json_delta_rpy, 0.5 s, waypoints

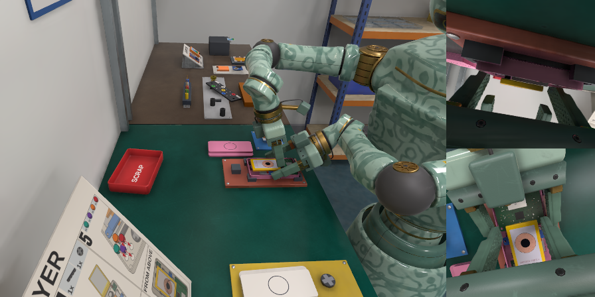R 469 -154 863, -29 10 -95, 33 95 0, 54. L 477 -157 830, 82 -27 -51, 32 95 0, 80. Base. Camera 890 416 1338, -34 -76 -56, -92 39 4

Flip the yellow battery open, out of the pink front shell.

{"right": {"position": {"x": 1.0, "y": -1.6, "z": -23.3}, "rotation": {"roll": 0.5, "pitch": 0.1, "yaw": 0.5}}, "left": {"position": {"x": -0.1, "y": 0.0, "z": 0.3}, "rotation": {"roll": 0.0, "pitch": 0.1, "yaw": 0.0}, "grip": 0.63}, "base": {"forward": 0.0, "left": 0.1, "turn_left": 0.0}}
